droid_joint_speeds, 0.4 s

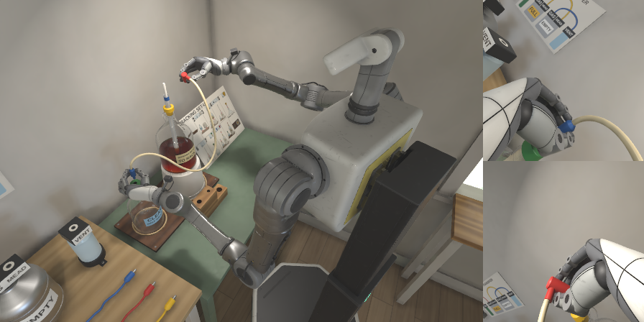R joints 54 30 -37 105 54 -34 82, 698 85 595, -10 96 -26, 97 15 20, 16, tips 16 33 134, 25 65 136, 7 66 135, -11 77 132. L joints 1 5 7 98 -56 -18 148, 654 398 334, 97 -26 -1, -26 -97 -3, 15, tips 16 -33 133, 25 -64 135, 7 -64 136, -11 -92 133. Torso joints 832. Base. Camera -186 598 1107, 54 -49 -69, -67 -74 0

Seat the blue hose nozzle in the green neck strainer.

[0.00, -0.66, 0.25, -0.32, -0.71, -0.20, 0.69, 0.99, 0.000, 0.000, 0.000, 0.000, 0.000, 0.000, 0.000, 0.000, 0.000, 0.000, 0.000, 0.000, 0.03, -0.11, 0.13, -0.08, -0.14, 0.14, 0.05, 1.00, 0.000, 0.000, 0.000, 0.000, 0.000, 0.000, 0.000, 0.000, 0.000, 0.000, 0.000, 0.000, 0.002, 0.000, 0.000, 0.000]
